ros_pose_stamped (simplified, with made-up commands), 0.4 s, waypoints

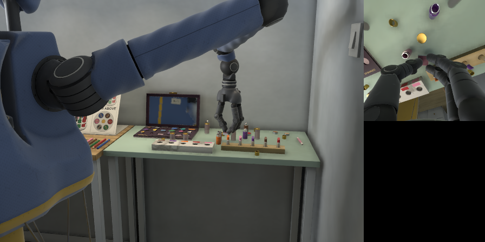R 757 -370 70, 0 1 -100, -18 -98 -1, 7, tips 0 -15 177, 15 14 178, -15 14 178. Base. Camera -600 -965 459, 83 51 -24, 52 -86 -1
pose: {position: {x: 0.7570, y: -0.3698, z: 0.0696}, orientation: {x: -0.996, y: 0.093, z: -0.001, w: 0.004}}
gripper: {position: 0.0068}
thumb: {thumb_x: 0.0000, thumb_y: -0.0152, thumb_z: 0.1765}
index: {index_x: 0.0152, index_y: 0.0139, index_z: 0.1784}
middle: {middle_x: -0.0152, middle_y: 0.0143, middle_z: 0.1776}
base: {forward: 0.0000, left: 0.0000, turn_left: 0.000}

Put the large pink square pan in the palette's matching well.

pose: {position: {x: 0.7485, y: -0.2843, z: 0.0943}, orientation: {x: -0.974, y: 0.226, z: 0.003, w: 0.002}}
gripper: {position: 0.0000}
thumb: {thumb_x: 0.0000, thumb_y: -0.0092, thumb_z: 0.1745}
index: {index_x: 0.0152, index_y: 0.0089, index_z: 0.1764}
middle: {middle_x: -0.0152, middle_y: 0.0111, middle_z: 0.1764}
base: {forward: 0.0000, left: 0.0000, turn_left: -0.001}
